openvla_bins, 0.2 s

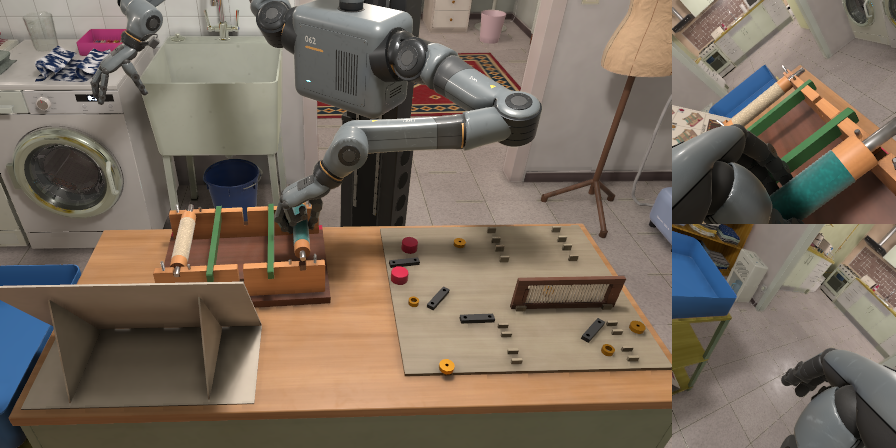R -597 -361 1508, -1 80 60, -89 27 -38, 96, tips 17 -13 122, 29 106 123, 6 107 125, -18 107 121. L -80 0 1201, -1 80 60, 100 -5 8, 27, tips 17 -24 123, 25 -68 125, 6 -68 125, -14 -42 56. Base. Camera 839, 1 -80 -60

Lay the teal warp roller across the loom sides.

128 128 128 128 128 128 255 128 128 128 128 128 128 128 128 128 128 128 128 129 129 129 128 128 128 33 128 128 128 128 128 128 128 128 128 128 128 128 128 128 128
